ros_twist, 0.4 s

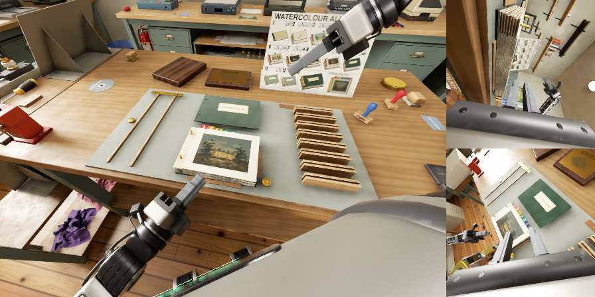R 396 -304 266, 37 55 -75, 61 -75 -25, 34. L 296 -30 77, 56 -83 3, 3 6 100, 10. Base. Head -20 52. Camera 111 -26 434, 58 -21 -79, -34 -94 0

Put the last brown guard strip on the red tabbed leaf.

right_twist: {linear: {x: 0.053, y: -0.043, z: -0.039}, angular: {x: 0.14, y: 0.41, z: -0.55}}
right_gripper: {position: 0.034}
left_twist: {linear: {x: -0.033, y: 0.021, z: 0.052}, angular: {x: 0.00, y: 0.00, z: 0.00}}
left_gripper: {position: 0.010}
cmd_vel: {linear: {x: 0.000, y: 0.000}, angular: {z: 0.000}}
head: {pan: 0.00, tilt: 0.00}
